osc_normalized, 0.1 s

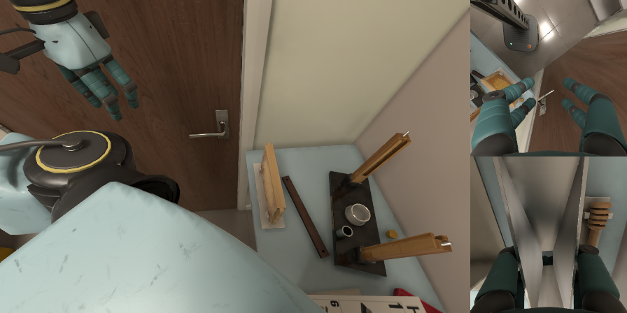R 161 -508 889, 0 0 -100, 64 -77 0, 0, tips 19 -7 127, 19 4 125, -19 5 126, -19 -5 127. L 167 388 1291, 0 0 -100, -11 99 0, 41, tips 19 29 131, 19 -29 131, -19 -29 131, -19 29 131. Base. Camera 104 44 1519, 42 36 -84, 65 -76 0

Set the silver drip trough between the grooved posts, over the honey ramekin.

[0.047, 0.039, 0.102, 0.008, -0.013, 0.101, 1.00, 0.000, 0.000, 0.000, 0.000, 0.000, 0.000, 0.000, 0.000, 0.000, 0.000, 0.008, -0.009, 0.000, 0.000, 0.000, 0.000, 0.000, 0.000, 0.26, 0.000, 0.000, 0.000, 0.000, 0.000, 0.000, 0.000, 0.000, 0.000, 0.000, 0.000, 0.000, 0.000, 0.000, 0.000]
